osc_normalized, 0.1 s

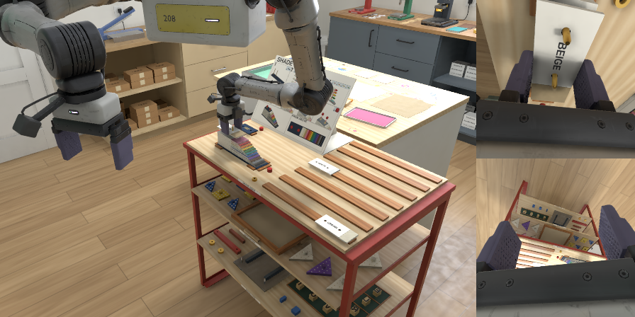R 594 57 438, 0 0 -100, 0 -100 0, 94. L -203 -17 102, 0 0 -100, -84 54 0, 49. Base. Camera 1046 479 757, -81 -31 -51, -34 94 -3

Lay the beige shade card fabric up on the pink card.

[0.000, 0.000, 0.000, 0.000, 0.000, 0.000, -1.00, 0.000, 0.006, -0.038, 0.000, 0.000, 0.000, 0.16, 0.000, 0.000, 0.000]
